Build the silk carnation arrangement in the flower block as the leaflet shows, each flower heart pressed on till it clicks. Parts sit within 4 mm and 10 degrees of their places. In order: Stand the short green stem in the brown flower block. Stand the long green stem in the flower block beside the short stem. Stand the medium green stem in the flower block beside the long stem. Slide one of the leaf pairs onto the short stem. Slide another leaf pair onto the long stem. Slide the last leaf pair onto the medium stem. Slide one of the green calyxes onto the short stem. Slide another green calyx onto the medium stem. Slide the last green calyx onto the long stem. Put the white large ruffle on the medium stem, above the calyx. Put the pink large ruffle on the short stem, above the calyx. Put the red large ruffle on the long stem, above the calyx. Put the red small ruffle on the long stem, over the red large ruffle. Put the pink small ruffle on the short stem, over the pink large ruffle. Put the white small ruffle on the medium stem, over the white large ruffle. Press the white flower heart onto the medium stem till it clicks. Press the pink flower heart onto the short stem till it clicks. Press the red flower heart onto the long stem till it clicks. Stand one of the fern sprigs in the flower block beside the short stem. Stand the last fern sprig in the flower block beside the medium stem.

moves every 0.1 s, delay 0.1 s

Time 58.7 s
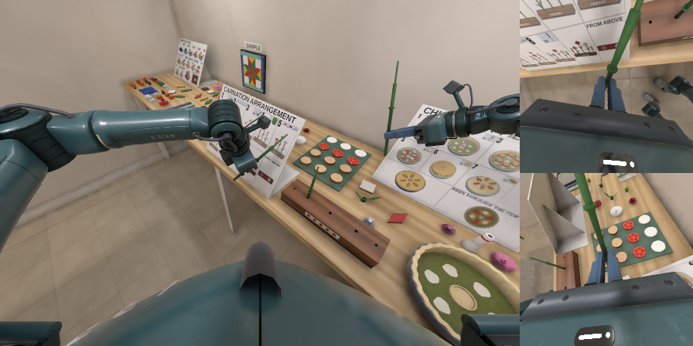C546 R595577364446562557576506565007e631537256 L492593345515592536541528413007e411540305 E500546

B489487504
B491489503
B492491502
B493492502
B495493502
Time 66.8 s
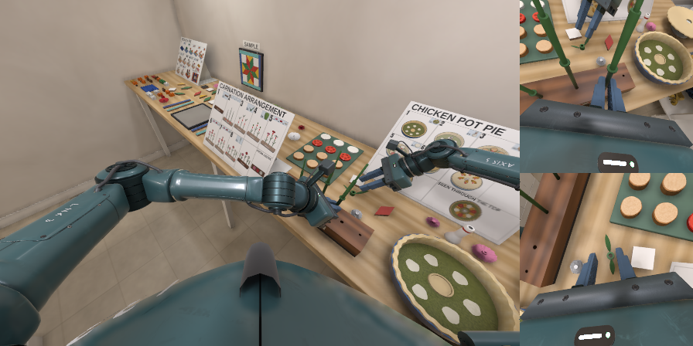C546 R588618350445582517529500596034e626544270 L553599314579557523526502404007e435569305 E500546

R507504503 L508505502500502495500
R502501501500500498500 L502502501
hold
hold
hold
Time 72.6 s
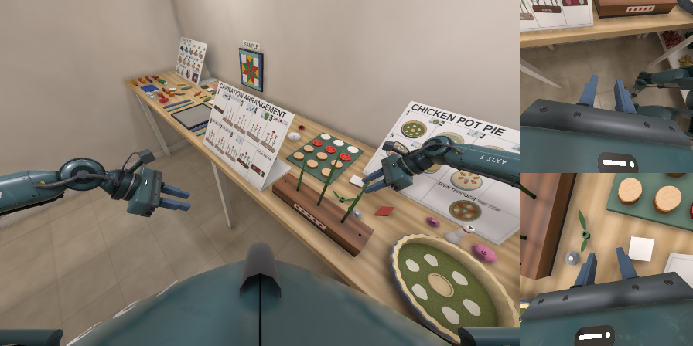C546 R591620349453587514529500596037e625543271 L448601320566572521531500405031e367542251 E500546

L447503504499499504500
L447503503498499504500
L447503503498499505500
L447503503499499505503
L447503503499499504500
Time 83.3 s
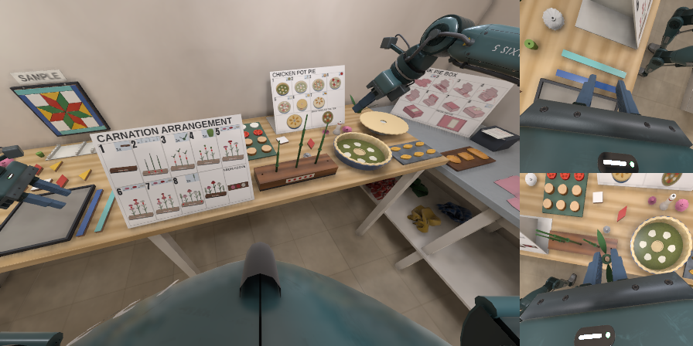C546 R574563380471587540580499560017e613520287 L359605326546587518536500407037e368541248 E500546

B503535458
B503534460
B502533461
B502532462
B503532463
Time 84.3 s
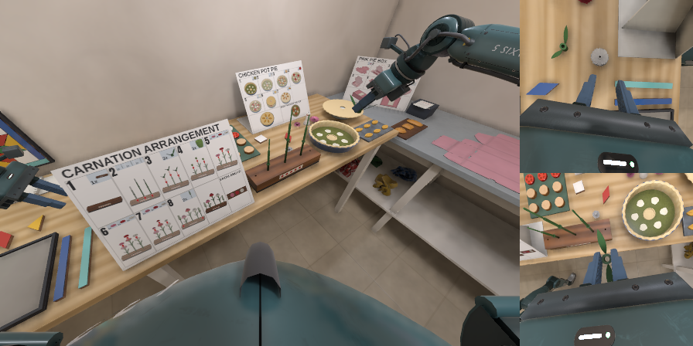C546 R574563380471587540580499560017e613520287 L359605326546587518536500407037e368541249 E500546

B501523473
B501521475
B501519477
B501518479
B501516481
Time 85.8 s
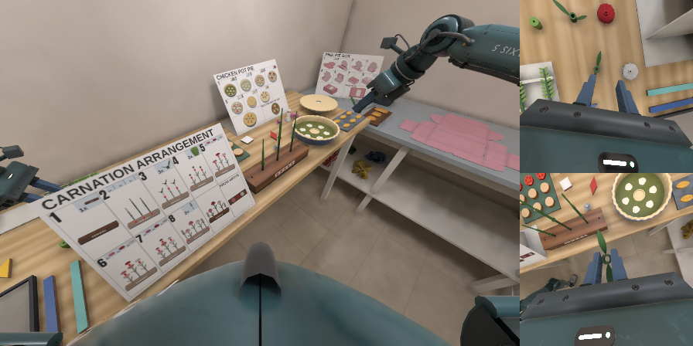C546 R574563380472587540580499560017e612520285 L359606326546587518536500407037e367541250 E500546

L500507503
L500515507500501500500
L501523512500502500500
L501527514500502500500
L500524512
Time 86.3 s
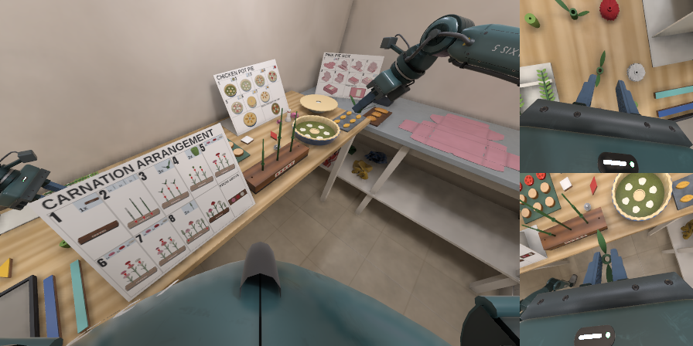C546 R574563380472587540580499560017e612520285 L359613330547587517534500406037e368544255 E500546

L500517508
L500509504
hold
hold
hold
L503506501500501500500
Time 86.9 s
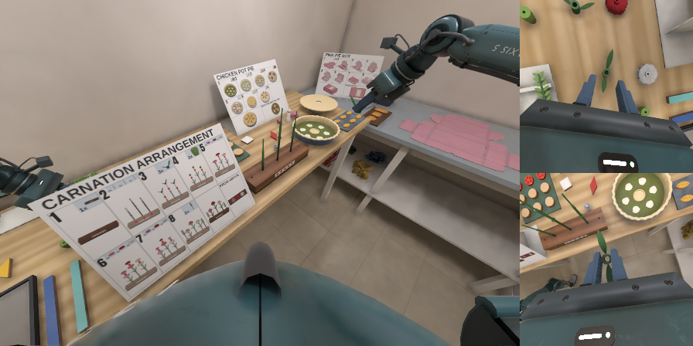C546 R574563380471587540580499560017e612520285 L359620333547587517534500406037e371548262 E500546

L507513502500502500500
L510517503
L510517504
L509515503500501500500
L506512502
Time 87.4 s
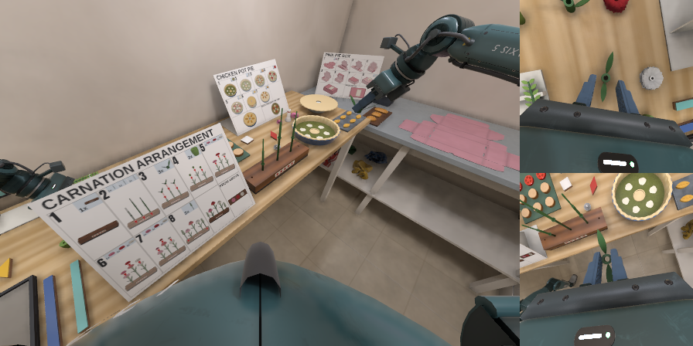C546 R574563380471587540580499560017e612520285 L363626334547587516532500405037e372550264 E500546

L506511502
L505510502
L503506501
hold
hold
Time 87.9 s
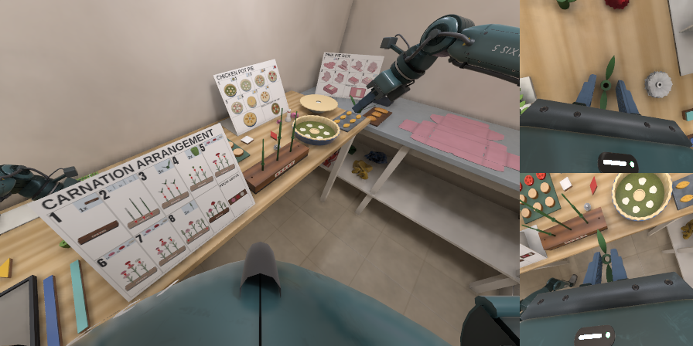C546 R574563380471587540580499560017e612520285 L366632335547587516531500405037e373553266 E500546

L500499500500500500474
hold
hold
hold
hold
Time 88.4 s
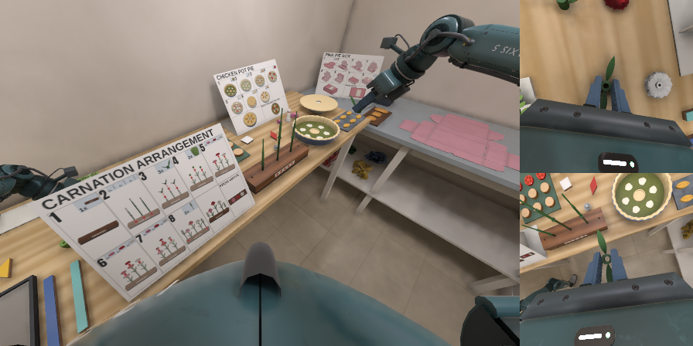C546 R574563380471587540580499560017e612520285 L366631335547587516531500405017e373553266 E500546

hold
L500500500500500500493
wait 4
L501489501
L502477501500499500500
L507464502500496500500
L514456504500494500500
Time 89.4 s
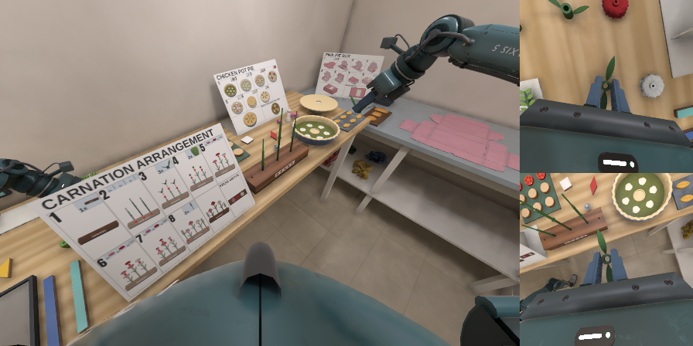C546 R574563380471587540580499560017e612520285 L367625335547587517533500405017e372550264 E500546

L518452505500492500500
L520452506500491500500
L521452506500490499500
L521453506500490499500
L521453506500491500500
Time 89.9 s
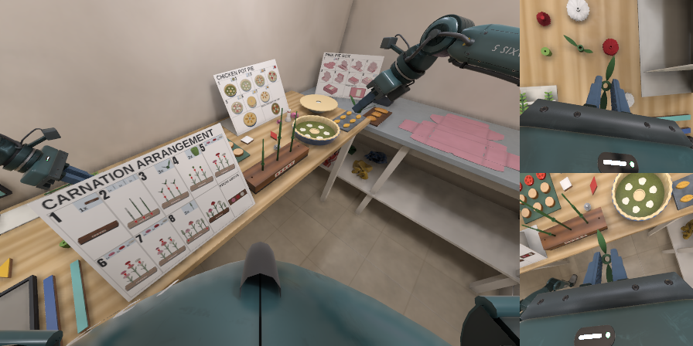C546 R574563380471587540580499560017e612520285 L377598338543587525548501412017e367541252 E500546

L521452506500491500500
L521452506500490499500
L521452506500490499500
L521452506500491500500e502491505
L522453506500491500500e503490508
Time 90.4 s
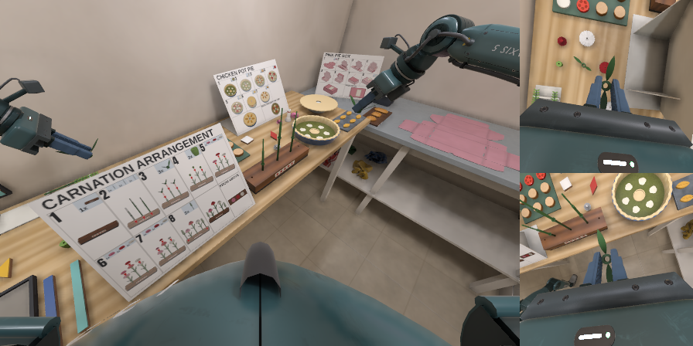C546 R574563380472587540580499560017e612520285 L388571341538587532563501422017e366538249 E500546

L525455507500490500500e503489511
L528458508500489500500
L534462509500489500500
L539468510500489499500
L543474511500489499500
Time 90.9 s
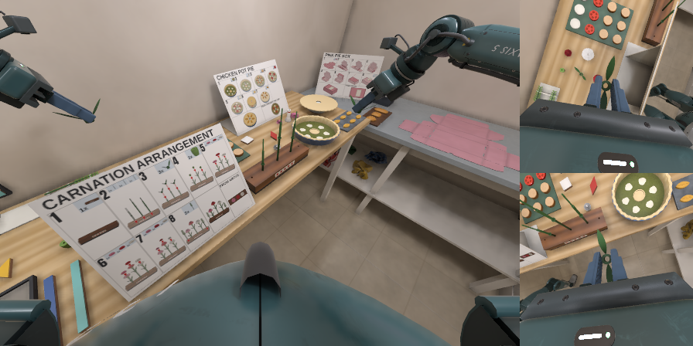C546 R574563380472587540580499560017e612520285 L404548345531586539577501436017e368532255 E500546

L546480511500489500500
L548487511500489500500
L549492512500490500500e516484527
L550496512500490500500
L551499511501490500500
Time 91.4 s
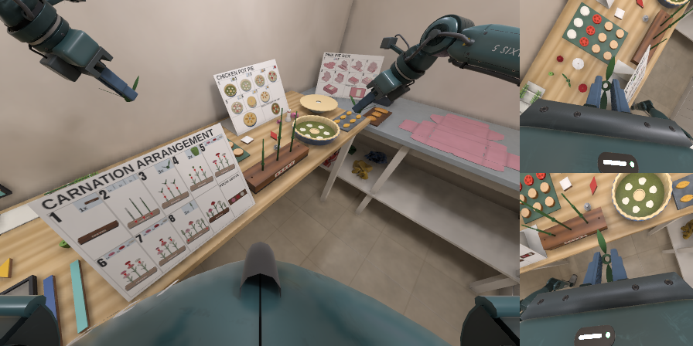C546 R574563380472587540580499560017e612519285 L430540351523587544588501453017e375524270 E500546

L551500511501490499500
L550502511500491499500
L549505512500491500500
L549509512500490500500e534486528
L548513511500489500500
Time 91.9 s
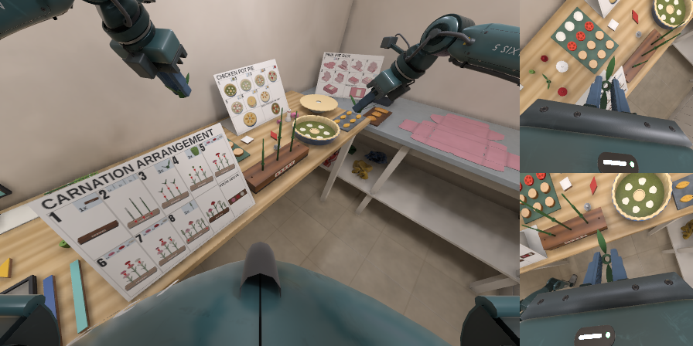C546 R574563380472587540580499560017e612520285 L458541357515586548595501470017e390517287 E500546

L547516510501489500500
L545522510501490499500
L543527510501490499500
L540531508500490500500
L538533508500491500500
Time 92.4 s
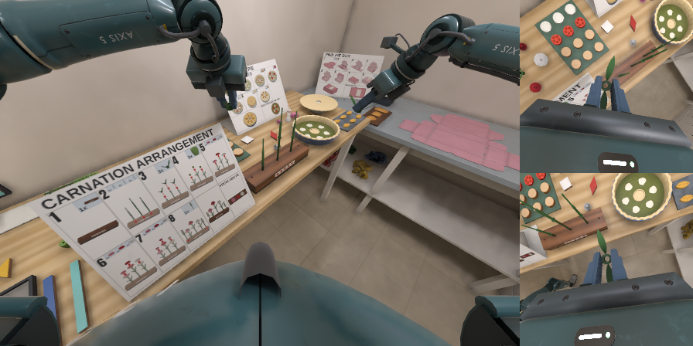C546 R574563380472587540580499560017e612519285 L483553362505586550599500490017e411514301 E500546

L536536508500491500500
L534538507500490500500
L533538507501491500500
L531536507501492499500
L525528505501493499500
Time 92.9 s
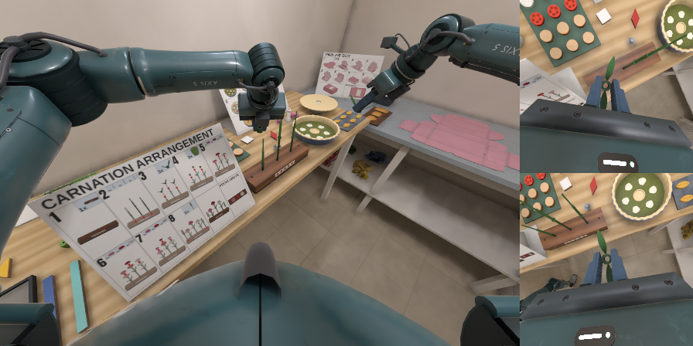C546 R574563380472587540580499560017e612519285 L503573367496586550600500508017e433521310 E500546

L517519503500495500500
L508510501
hold
L500500500
hold
L499500502
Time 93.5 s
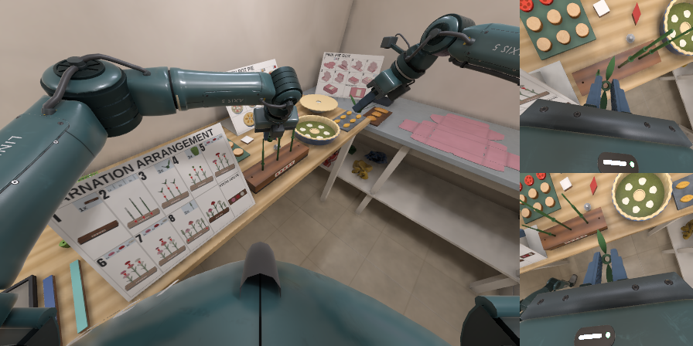C546 R574563380471587540580499560017e612520285 L509581368493586550599500514017e443526311 E500546

L493501508
L488502514500501500500
L488506514
L490509511
L494510506497501500500
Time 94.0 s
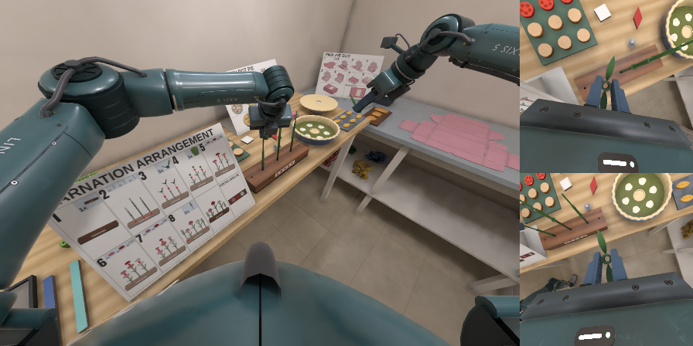C546 R574563380472587540580499560017e612520285 L505582372494587550599500513017e441528311 E500546

L498510503493500499500
L501511501489500498500
L501511500488500498500
L500512500492500499500
L499514501496500499500
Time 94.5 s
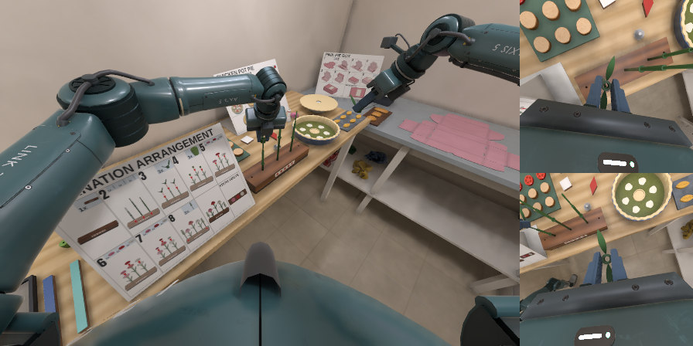C546 R574563380472587540580499560017e612520285 L504588374496593537599500512017e444532312 E500546

L499514501
L500512500
L501509500
L501508500
L500508500
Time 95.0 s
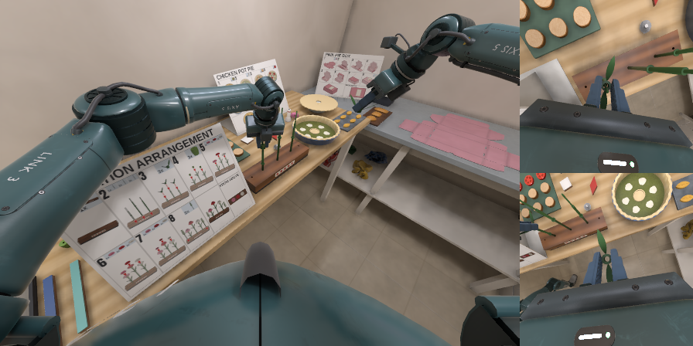C546 R574563380472587540580499560017e612520285 L504594375497594533599499512017e445536312 E500546

L499507500
L500504500
hold
L500500500
hold
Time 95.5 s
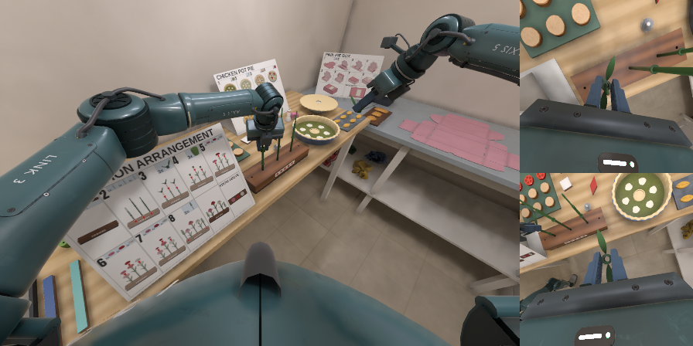C546 R574563380471587540580499560017e612520285 L504597375497594533599499512017e445537312 E500546

L500500500500500500509
L500501500503500501500
L500502499507500501500
L500503498511500502500e493493500
L500505497513500502500
L500514498509500501500
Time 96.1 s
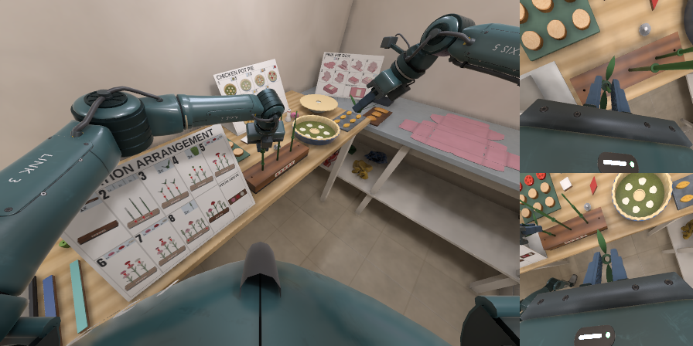C546 R574563380471587540580499560017e612520285 L504598374495590542599500513018e443536312 E500546

L500522499504500500500
L500525500
L501523500
L500516500
L500510500
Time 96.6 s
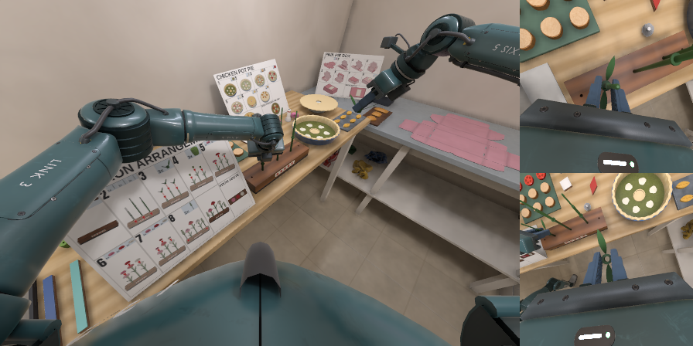C546 R574563380472587540580499560017e612520285 L504609374494586550599499513018e443541312 E500546

L500505500
hold
hold
L499501500500500500518
hold
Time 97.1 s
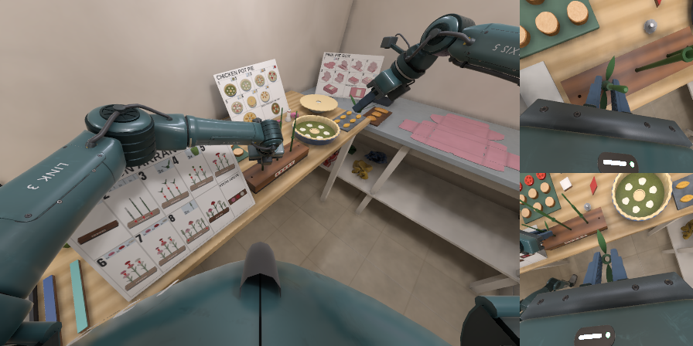C546 R574563380471587540580499560017e612520285 L504611374494586550599499512018e443542312 E500546

hold
hold
L501498499
L501490494
L502480488
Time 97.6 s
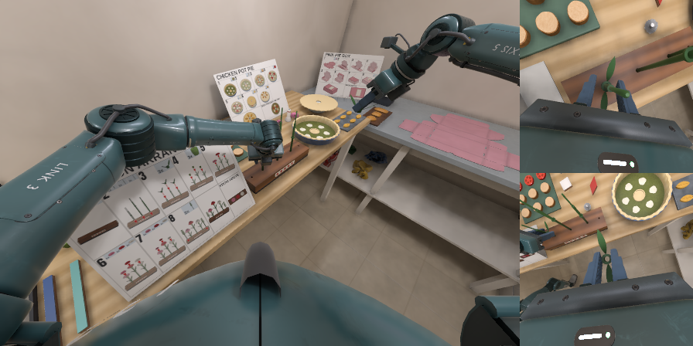C546 R574563380471587540580499560017e612520285 L504611374494586550599499512036e443542312 E500546

L502470481500501500500
L503463475
L503460471500501500500
L503460467499502501500
L503460466499502501500
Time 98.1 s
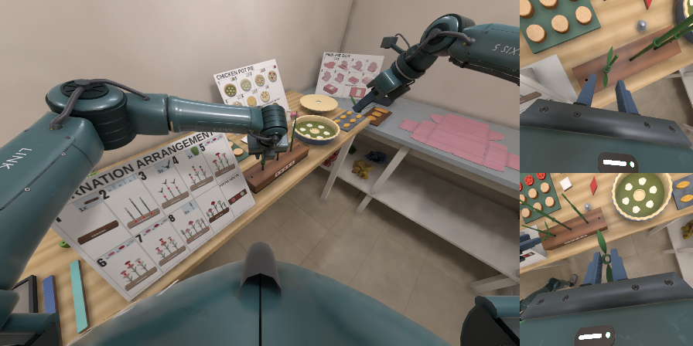C546 R574563380471587540580499560017e612520285 L505595362495586551599499511036e437532312 E500546

L503459466500502500503
L502459466500502500500e493473494
L501460467499502500500e494473493
L497460467499502500500
L491461467500502500500
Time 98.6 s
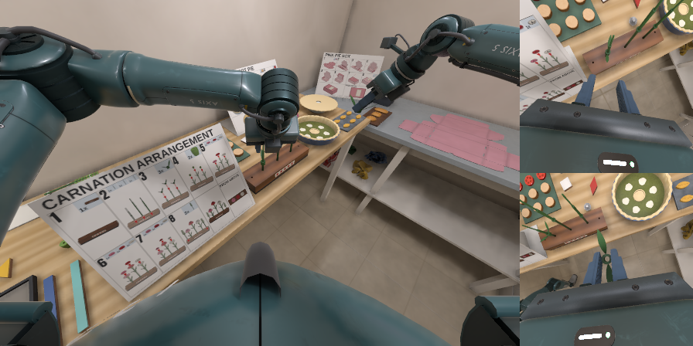C546 R574563380471587540580499560017e612520285 L506573344497586551600499507039e433518309 E500546

L481464468500502500500
L471469471499503501500
L461476477499503501500
L455483483499503500500
L451490488
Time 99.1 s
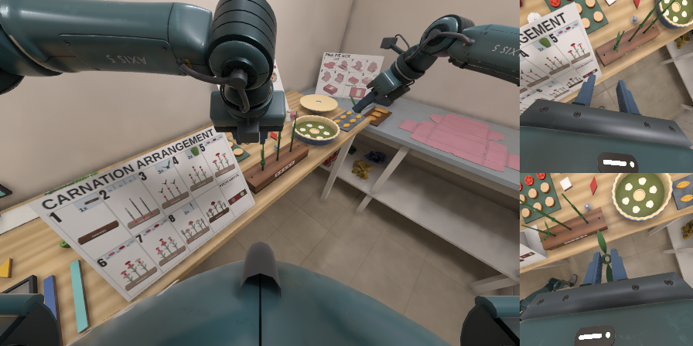C546 R574563380471587540580499560017e612520285 L493555328499586551600500502039e418509302 E500546

L448496492499502500500
L447499494500502500500e447511467
L447500495500502501500
L448500496499502501500
L448500496499502500503
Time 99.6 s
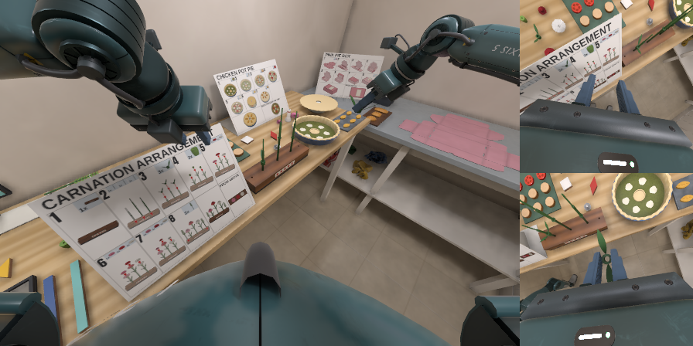C546 R574563380471587540580499560017e612520285 L465552323502586551600500497039e390514286 E500546

L447500496500502500500
L447500496500502501500
L448500496499502501500
L449500496
L448500496500502500500
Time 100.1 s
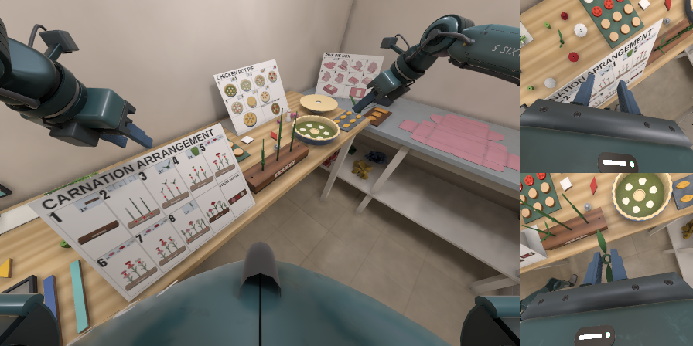C546 R574563380471587540580499560017e612520285 L436552321504586551600500493042e370527260 E500546

L448501496
L448502497500502501500
L449505500500502501500
L450512504500502500500
L453520508500503500500
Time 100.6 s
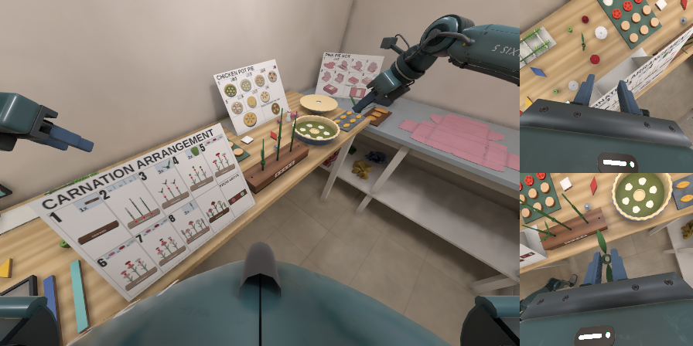C546 R574563380471587540580499560017e612520285 L408553320505586551599500489042e365537236 E500546

L460528514500503501500e501508487
L469534520500503501503
L479539524500503500500
L487542526500502500500
L494544527500502500500
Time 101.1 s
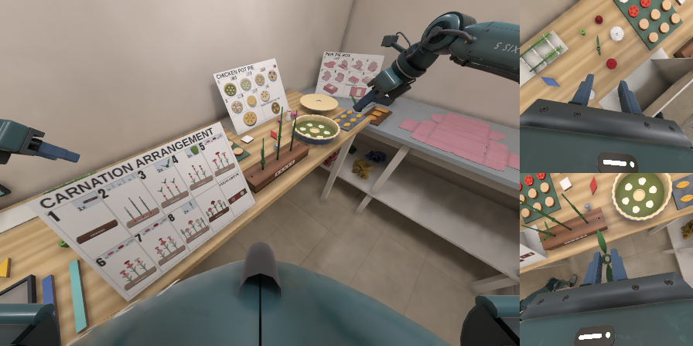C546 R574562380472587540580499560017e612519285 L388568329508586550599500484045e365539230 E500546

L498545528501502501500
L499545529501502501500
L500544528500502500500e502497530
L500545528500502500500e503497532
Re500498500 L500545529501502500500e506500535
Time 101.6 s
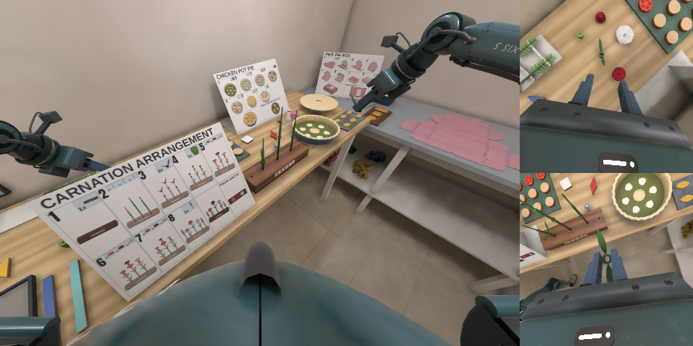C546 R574563380472587540580499560017e612519285 L385593344510587549598500480045e365539243 E500546

L500544528501502500500e507504536
L500540527501502500500
L500533522500502500500
L501523515
L502511508
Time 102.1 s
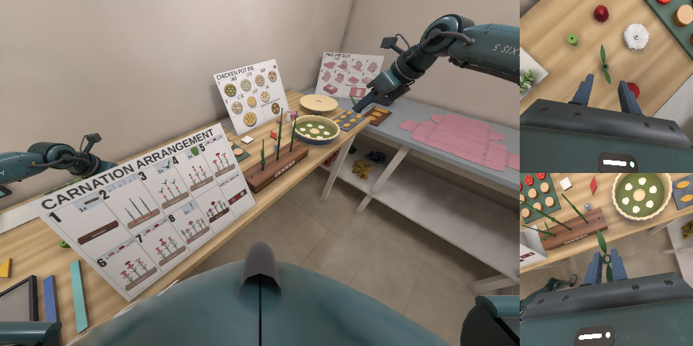C546 R574563380472587540580499560017e612519285 L384616358512586549597500476045e370541261 E500546

hold
L501500501
hold
L501501501
L501506504
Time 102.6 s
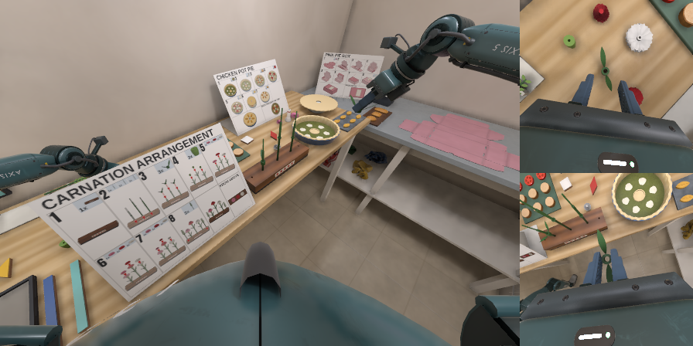C546 R574563380471587540580499560017e612519285 L385619360512586549597500476045e371542264 E500546

L501512508
L501516511
L501517512500499500500
L502515510
L502512507
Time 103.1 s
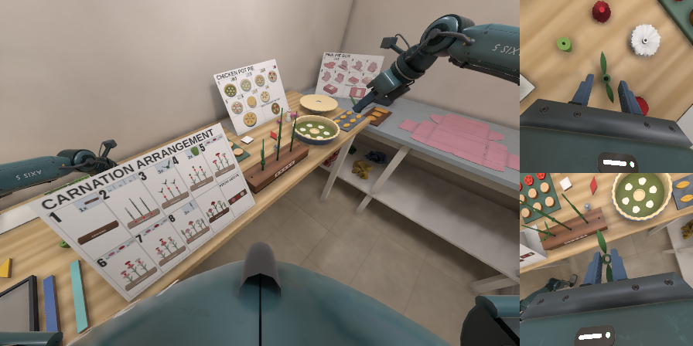C546 R574563380472587540580499560017e612519285 L385626365512586549597500477045e374545270 E500546

L501511506
L501510506
L501506503
hold
hold
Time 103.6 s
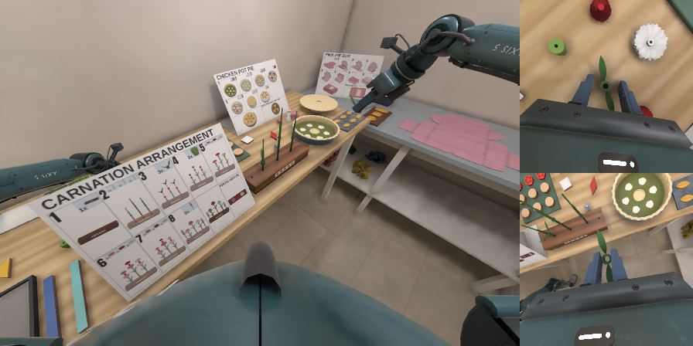C546 R574563380471587540580499560017e612519285 L386631368512586549597500477045e376548274 E500546

L499500500500500500466
hold
hold
hold
hold
hold
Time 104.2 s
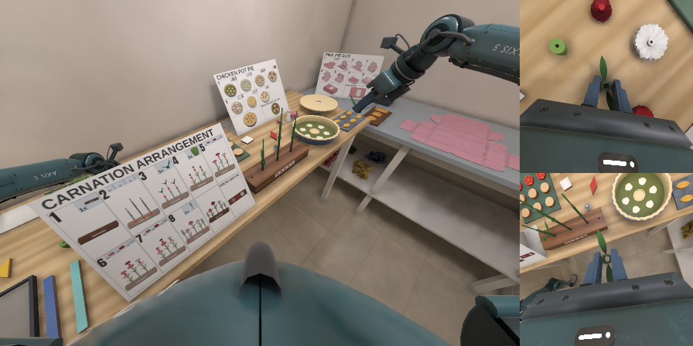C546 R574563380471587540580499560017e612519285 L386631368512586549597500477018e376548274 E500546

hold
hold
L501489500500500500494
L504478501
L514468504500499500500
L525463508500498500500
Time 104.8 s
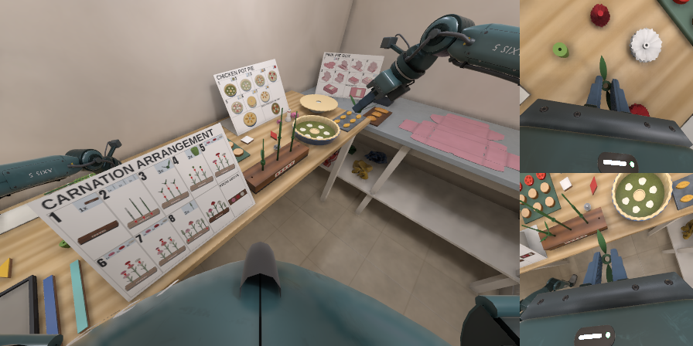C546 R574563380472587540580499560017e612519285 L387626368512586549597500477016e375546273 E500546

L531462511500498500500e502482505
L535464511500498500500e504482510
L537465511500498500500
L537465512500497500500
L536465512500497500500
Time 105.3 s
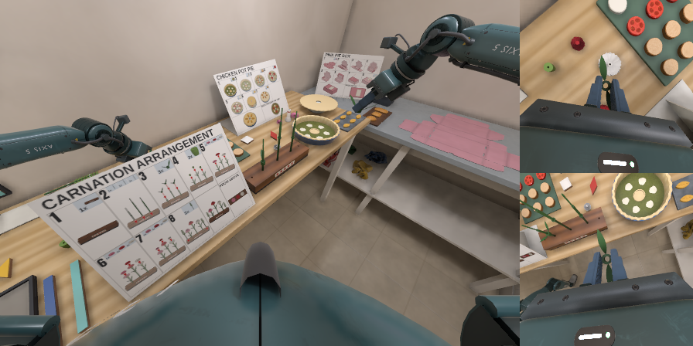C546 R574563380472587540580499560017e612519285 L403606373510586550598500481016e377537276 E500546

L536464512500498500500
L536464512500498500500
L536465512500498500500
L537465511500498500500
L537466511500497500500e522481519
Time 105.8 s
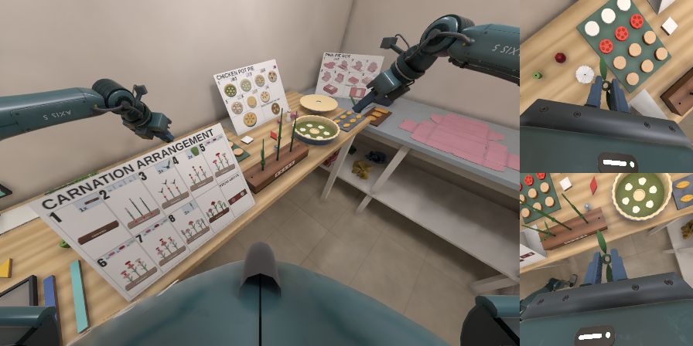C546 R574563380472587540580499560017e612519285 L423587379507586550599500485016e384530285 E500546

L539467510e524480519
L541470509500498500500e526484519
L544473507e528485518
L546477506500499500500e530486517
L548481504501499500500e532487517
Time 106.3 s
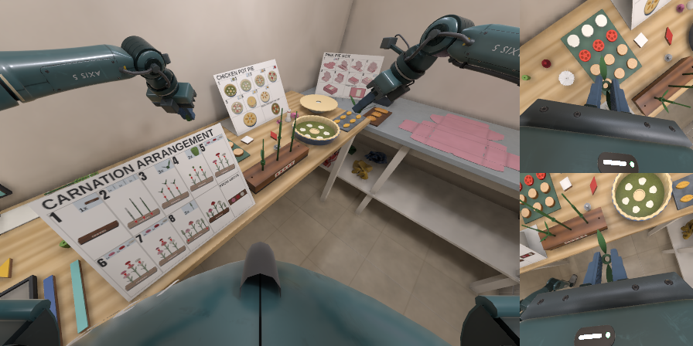C546 R574563380472587540580499560017e612519285 L446569384505586550599500489016e398520295 E500546

L550485502500499500500
L550489500500499500500
L551492499
L552495498
L552498496
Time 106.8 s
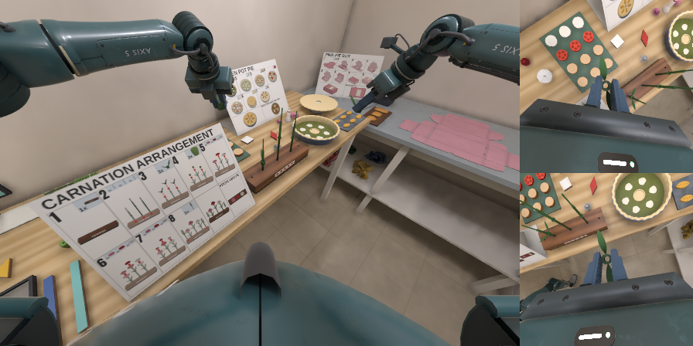C546 R574563380472587540580499560017e612519285 L473562384504586550600500491016e417515304 E500546

L552499496
L552498496
L551499496
L548499496
L538499497
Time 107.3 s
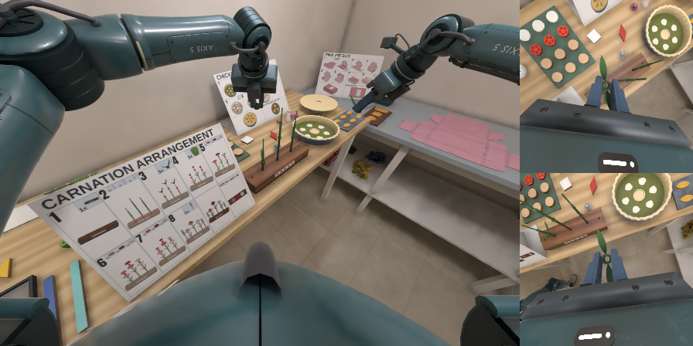C546 R574563380472587540580499560017e612519285 L502561382504586550600500491016e439515308 E500546

L526500498
L513500499
L504500500
hold
hold
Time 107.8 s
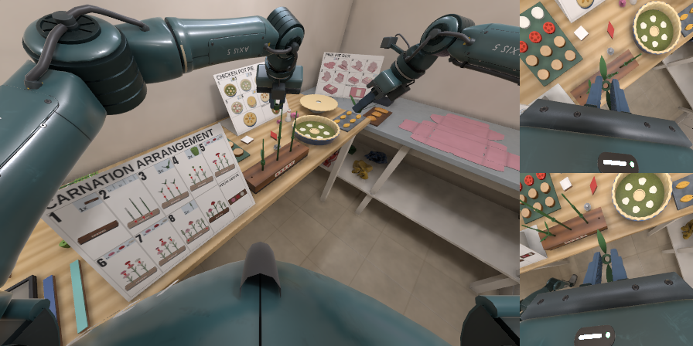C546 R574563380471587540580499560017e612519285 L514561381505586550600500491016e451516308 E500546

L503500504500503500500
L507500509500507500500
L511501513500511500500
L513502515501512500500
L510506512501509500500
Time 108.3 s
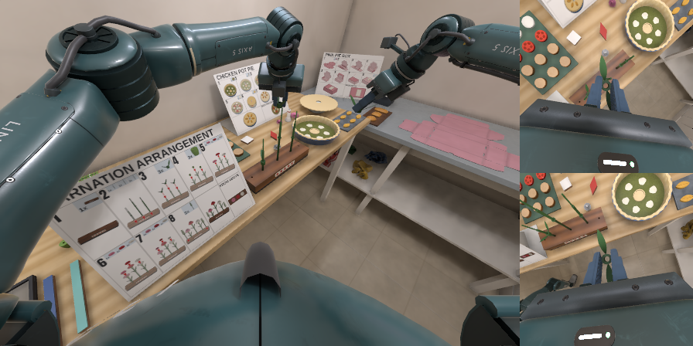C546 R574563380472587540580499560017e612519285 L518561385510586549598500479016e454518308 E500546

L506510507501505500500
L502511503505502499500
L500509500510500499500
L499508498512500499500
L500508498511500499500
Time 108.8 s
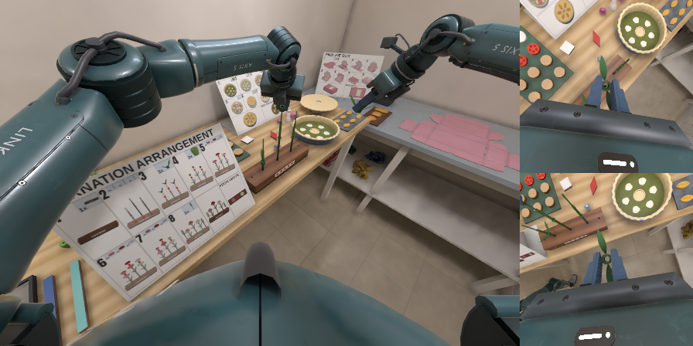C546 R574563380471587540580499560017e612519285 L520566388514581557596502473016e454521309 E500546

L500511499507500499500e491497500
L500515499
L500514498
L500512499
L500509500
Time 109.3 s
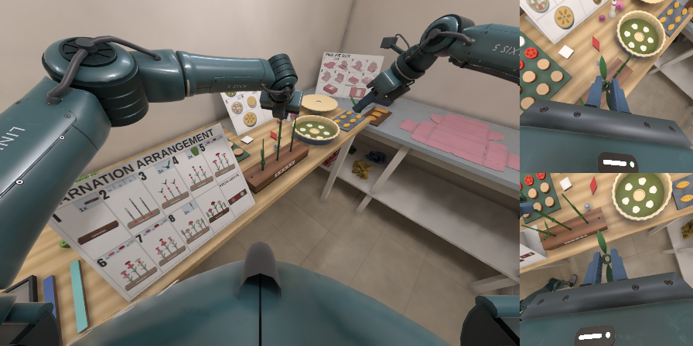C546 R574563380472587540580499560017e612519285 L520572387515575564596503473016e449521310 E500546

L500508500
L500508500
L500507500
hold
hold
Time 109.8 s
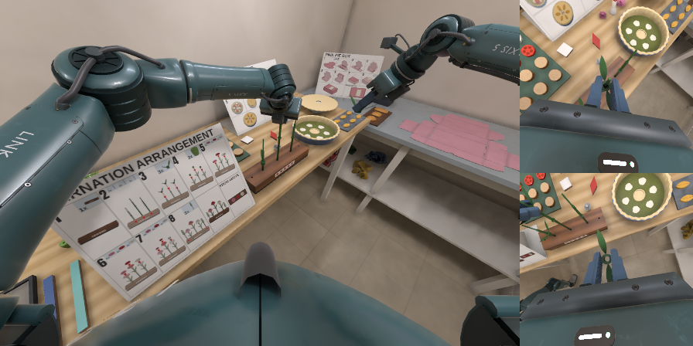C546 R574563380472587540580499560017e612519285 L520577387515575564596503473016e449523310 E500546

L500500499
hold
hold
L500501501497500501509
L500503502493500501500
